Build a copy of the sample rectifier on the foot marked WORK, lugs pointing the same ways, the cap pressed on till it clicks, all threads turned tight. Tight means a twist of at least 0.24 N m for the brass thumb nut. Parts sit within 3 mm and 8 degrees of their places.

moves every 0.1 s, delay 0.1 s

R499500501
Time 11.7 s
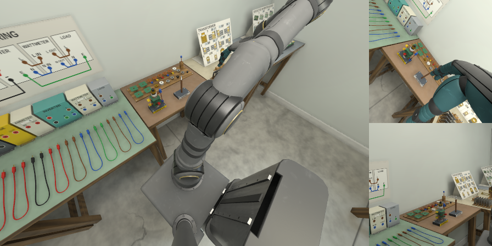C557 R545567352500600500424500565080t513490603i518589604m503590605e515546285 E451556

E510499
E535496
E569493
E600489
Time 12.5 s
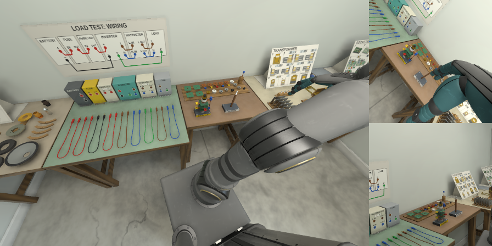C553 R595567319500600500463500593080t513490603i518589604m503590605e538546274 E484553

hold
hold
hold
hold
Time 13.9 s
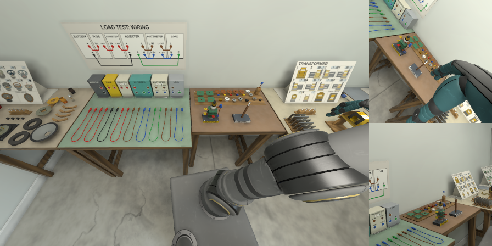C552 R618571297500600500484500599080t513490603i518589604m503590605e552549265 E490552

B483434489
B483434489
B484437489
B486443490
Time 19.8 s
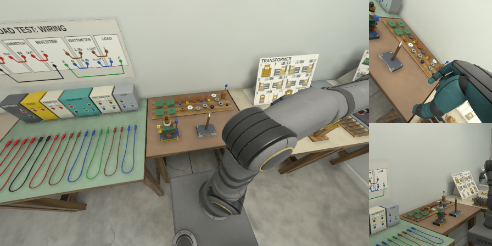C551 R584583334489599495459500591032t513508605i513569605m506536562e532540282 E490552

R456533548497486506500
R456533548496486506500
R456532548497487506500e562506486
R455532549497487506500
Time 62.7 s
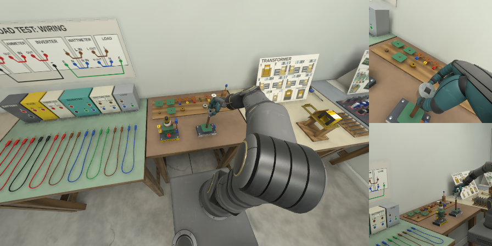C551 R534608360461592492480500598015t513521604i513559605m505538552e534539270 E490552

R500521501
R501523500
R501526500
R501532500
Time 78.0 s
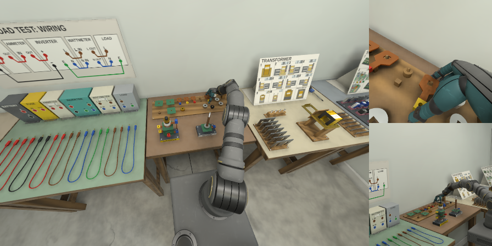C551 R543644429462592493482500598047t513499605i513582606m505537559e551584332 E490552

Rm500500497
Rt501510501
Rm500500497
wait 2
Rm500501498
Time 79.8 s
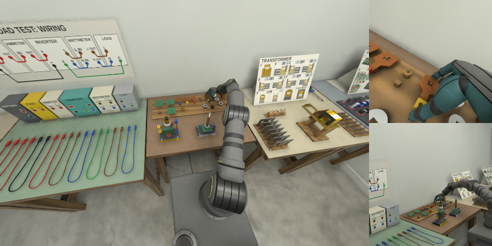C551 R544642429462592493482500598047t513499605i512580606m505537553e550583332 E490552

R500470494500506500500
R499460489500512500500
R498455483500517500500
R496453477500521500500
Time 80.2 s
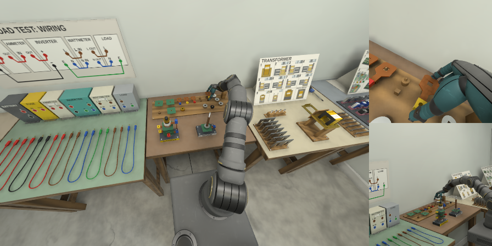C551 R543631426461592497494500600047t513499605i512580606m505537553e548571327 E490552

R497454473500523500500
R496457470500524500500
R496460469500524500500
R495464468500524500500
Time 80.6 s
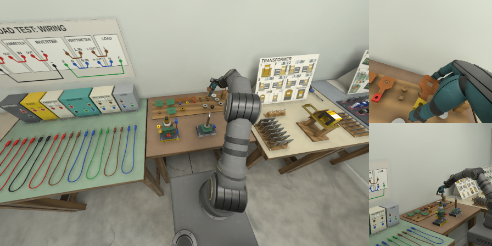C551 R542617417462592508520500598047t513499605i512580606m505537553e540554313 E490552

R494466467500524500500
R493469466500525500500
R493471464499525500500
R492474462499525500500
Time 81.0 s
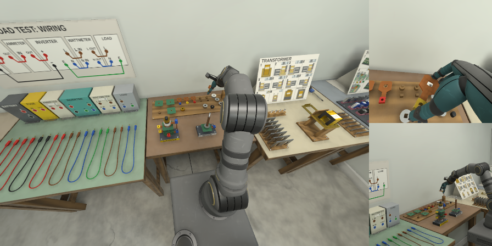C551 R540606406466592519547500588047t513499605i512580606m505537553e533544298 E490552

R492476461499524500500
R491480460499524500500
R491483459499524500500
R491486457499525499500
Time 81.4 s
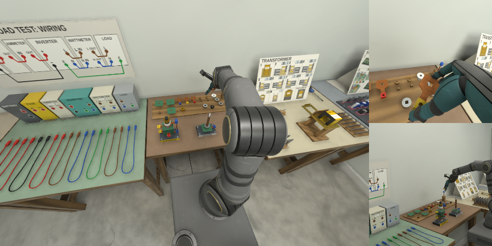C551 R537599393471592526569501573047t513499605i512580606m505537553e534540283 E490552

R491488455500525499500
R489492453500525499500
R488496452500525499500
R487502451500525498500
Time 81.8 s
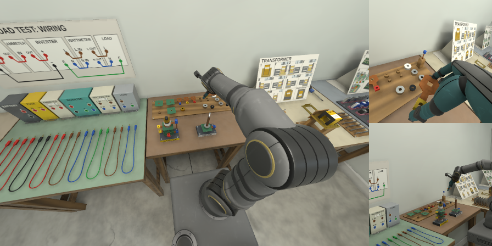C551 R534597378479592534586501551047t513499605i512580606m505537553e542539272 E490552

R487508451500525498500
R489514456500523498500
R491518463499521499500
R493519474499517499500
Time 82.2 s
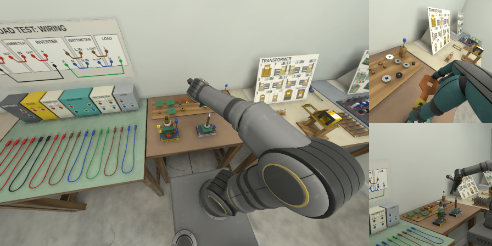C551 R530600363489592539596500526047t513499605i512580606m505537553e544540268 E490552

R496518484499513500500
R498512492499508500500
hold
hold
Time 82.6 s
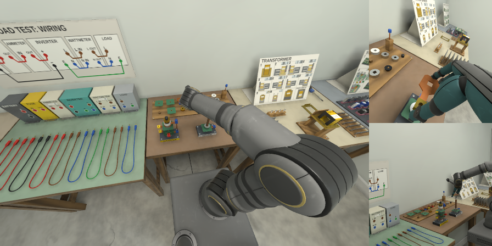C551 R529605359494592539599500515047t513499605i512580606m505537553e543539269 E490552

hold
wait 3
R500500502
hold
hold
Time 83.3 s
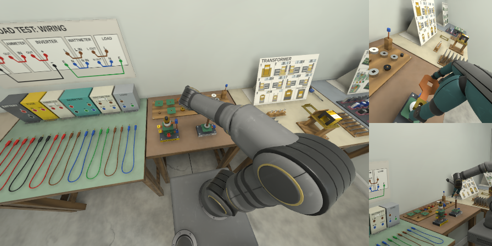C551 R529605359494592539599500515047t513499605i512580606m505537553e542539269 E490552

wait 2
R501502501
R501504501
R501509501
R501514500
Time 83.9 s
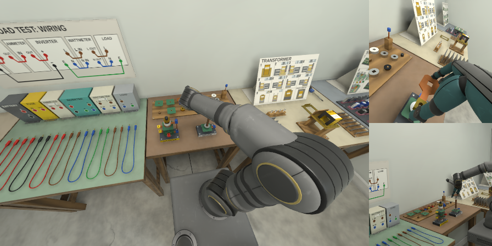C551 R529606359494592538599500515047t513499605i512580606m505537553e542539270 E490552

R501517501
R500519501
R500519501
R500519500
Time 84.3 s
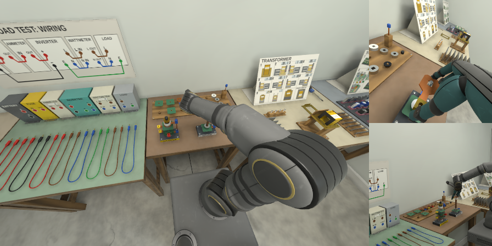C551 R529612359494592539599500515047t513499605i512580606m505537553e540539271 E490552

R501520500
R501522500
R501526501
R501531500
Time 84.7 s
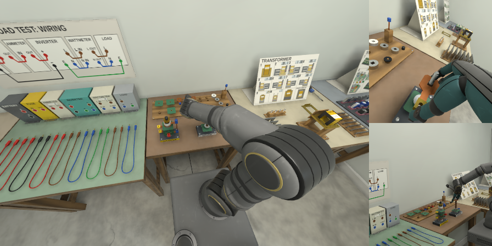C551 R529618359494592539599500515047t513499605i512580606m505537553e538539274 E490552

R500535501
R500536500
R500532501
R501525500
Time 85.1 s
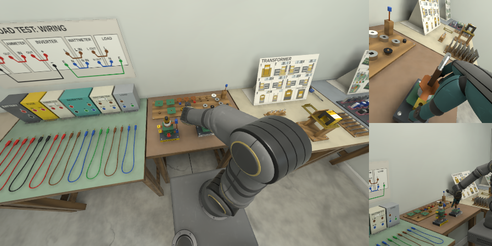C551 R529630359494592539599500515047t513499605i512580606m505537553e532539280 E490552

R501515500
hold
hold
hold
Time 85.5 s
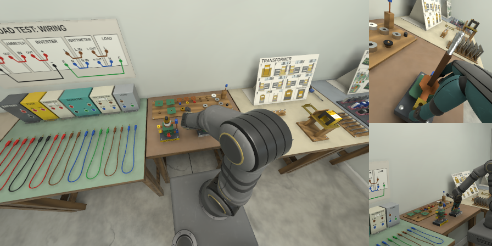C551 R529635359494592539599500515047t513499605i512580606m505537553e530540282 E490552

Rt500511501
Rt500508501i501492501
Rt499502501i500498501m500500503
Rt499495500i500505499m500499506
Rt500492498i500508497m500498507
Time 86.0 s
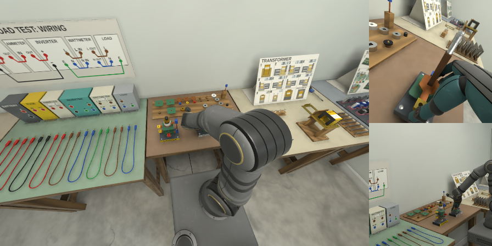C551 R529635359494592539599500515050t512496605i513582606m506537555e530540282 E490552

Rt500493498i500507498m500499506
Rm500500505
Rt500497499m500501503
hold
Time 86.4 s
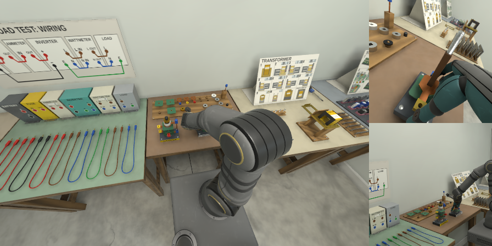C551 R529635359494592539599500515060t512490603i513589604m505536562e530540282 E490552

R501498500t500506501i500498501
R504488498t500509499i500492501
R509474496t500509498i500489496
R513457495t500507496i500492497
R514444496t501504499i500495494e535500466
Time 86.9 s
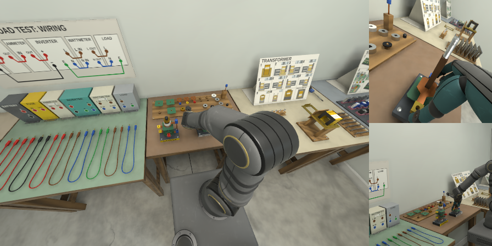C551 R531630358494592539599500515048t513496602i513578604m505536563e535539276 E490552

R507438505500499500500t500505502i500498501
R495441515t500509500i500493500m500500498
R479458528t500502497i500499497m499500500
R464479537t500506497i500498500
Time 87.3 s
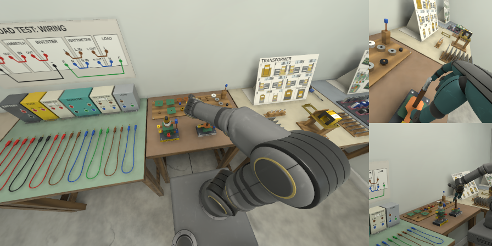C551 R532611360493592539599500516038t513504602i513573602m505537562e541539271 E490552

R454502540t501512500i501489499m500500498
R449520539t500498498i500502498m501500500
R449532534t500499500i500499499
R450539530t500506499i500494499m500500499
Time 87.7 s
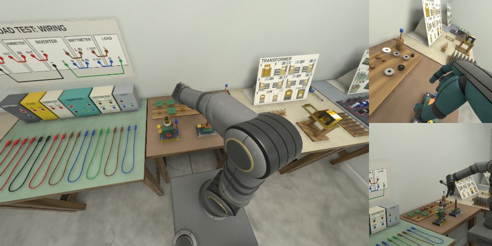C551 R517611372494592538599500516031t513509600i513569599m505536561e526541285 E490552

R451543526t500496497i500504498m500500501
R451544524t500501499i500499499m499500500
R450544524t501505499i501496499m500500498
R450541525t500496498i500505499m500500501
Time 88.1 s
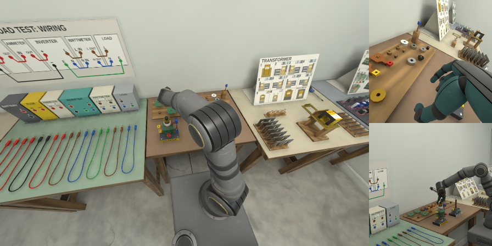C551 R501625381494592538599500515033t513508599i513570598m505536562e511549297 E490552

R449535528t499495498m500500501
R451526531
R458515530
R468505526i500501500
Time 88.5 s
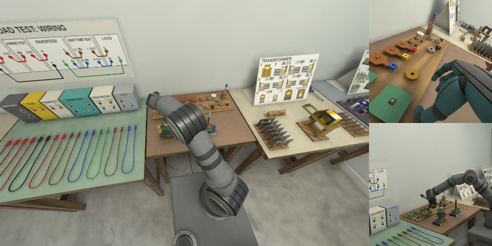C552 R483641386495592538599500514038t512505597i513575597m505536562e497568303 E490552

R481500517
hold
R498499503500499500500
hold
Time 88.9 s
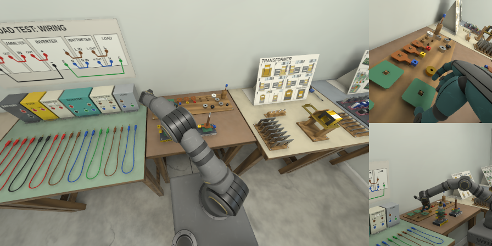C552 R476642391494592538599500514039t512504597i513575597m505536562e495574306 E490552

hold
hold
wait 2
R502499499
hold
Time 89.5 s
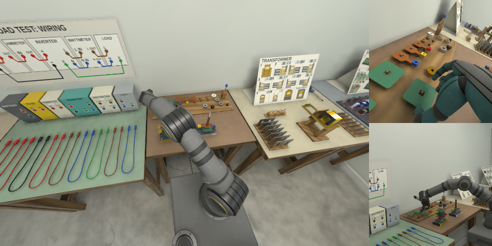C552 R476642391494592538599500515039t512504597i513575597m505536562e495573306 E490552

hold
R501499500
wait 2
R504505506
R507512510
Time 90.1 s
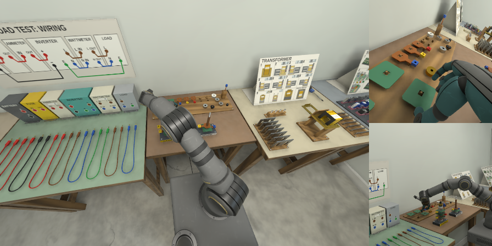C552 R476642391494592538599500515039t512504597i513575597m505536562e495573306 E490552

R507519510
R505522506
R502516503
R502509501
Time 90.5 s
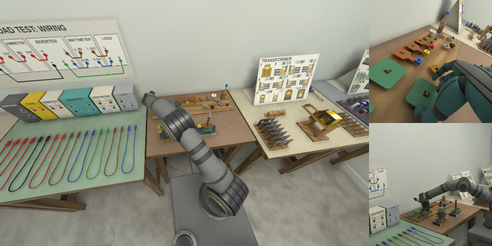C551 R479643398494592538599500516039t512504597i513575597m505536562e497571313 E490552

hold
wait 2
Rt501502497i500497497
Rt501508493i500491494
Rt501508496i500492497
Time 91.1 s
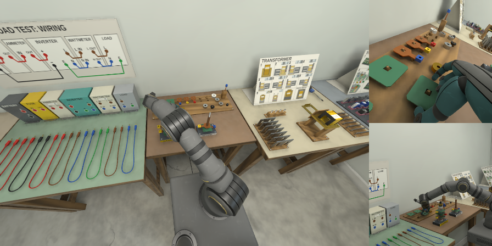C552 R478649394494592538599500515037t513505596i513573596m505536562e494577309 E490552

Rt500502500i500498500m500500499
Rt499502503i500497502m500500497
hold
Rt500505498i501494497m500500497
